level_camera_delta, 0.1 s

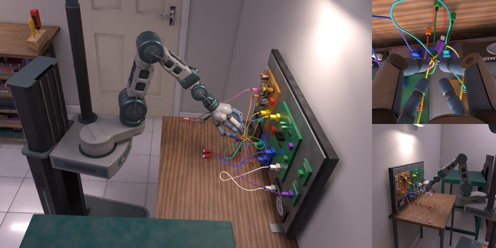R 315 884 1086, 75 65 -15, 59 -54 61, 32, tips 0 -25 158, 25 0 157, 0 26 158, -25 0 157. Base. Camera 1068, 6 62 78, 100 -9 0

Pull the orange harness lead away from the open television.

R502502500500500500501t500500500i501500501m500501500r499500501 B500500500
